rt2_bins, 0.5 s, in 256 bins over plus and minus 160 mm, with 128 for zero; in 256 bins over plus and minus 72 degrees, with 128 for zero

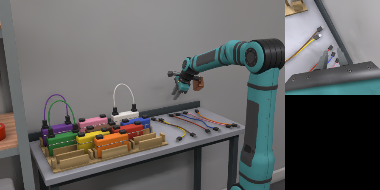R 649 -240 145, 57 -6 -82, 68 -53 50, 30. Base. Camera -441 1145 645, 67 -69 -27, -72 -69 -3

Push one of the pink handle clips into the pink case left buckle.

0 115 63 86 161 143 89 186 128 128 128
